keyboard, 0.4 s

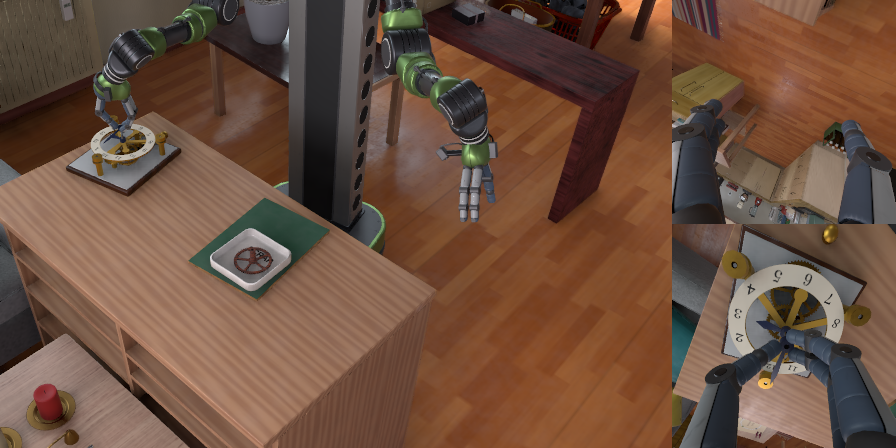R -517 1155 1646, 1 100 0, 100 -1 -4, 6, tips 0 -11 144, 12 11 146, -12 11 146. L 349 1016 1205, 15 88 -45, 49 33 81, 126, tips 0 75 145, 12 -74 147, -12 -74 147. Base. Camera 2073, 3 67 74, 100 -4 0

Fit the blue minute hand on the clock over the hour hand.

R> d1 f9 s1 k3 e2 l2 x6
